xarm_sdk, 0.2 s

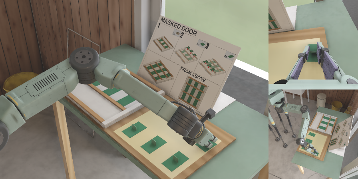R 898 -195 40, 64 20 -74, 15 -98 -13, 23. Camera 272 -822 854, 39 72 -58, 88 -48 -1
arm.set_servo_cartesian([898.3, -195.0, 40.2, -170.0, -41.2, 2.3])
arm.set_gripper_position(163)

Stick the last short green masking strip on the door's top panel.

arm.set_servo_cartesian([899.6, -211.7, 49.3, -159.4, -40.4, -5.4])
arm.set_gripper_position(0)
